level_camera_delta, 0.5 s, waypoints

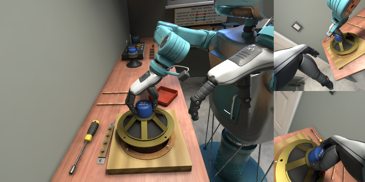R -7 327 403, 1 100 0, -99 1 -11, 46, tips 17 16 125, 21 77 125, 4 76 125. L 160 220 255, 0 100 0, 99 0 10, 96, tips 15 12 123, 21 -106 124, 4 -106 125. Base. Camera 1310, -5 53 85, 100 10 0

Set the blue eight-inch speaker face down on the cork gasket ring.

R503507484499500500485t502542485i500472492m501485496 L500500500500500500500
